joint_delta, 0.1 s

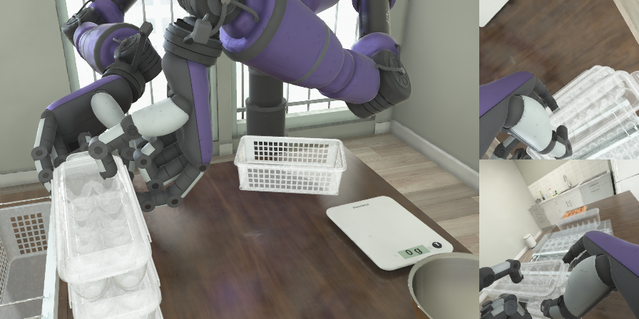R joints 68 0 -75 74 2 -60 139, 972 246 185, 47 73 -50, 83 -55 -1, 60, tips 28 23 218, 25 141 219, 11 79 110, -18 75 98, -39 73 89. L joints 60 25 -27 80 49 -101 169, 994 335 208, 69 -50 -52, 42 -30 85, 18, tips 28 -52 195, 29 -116 200, 11 -76 117, -17 -71 104, -37 -71 94. Torso joints 418. Camera 1415 884 590, -73 -52 -45, -58 82 -1

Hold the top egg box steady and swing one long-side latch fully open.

R500498498498492498502485t498535494i504465495m500500500r500501500l501499500 L503498497495499495500482t503483495i504520490m500499495r500499495l500499496
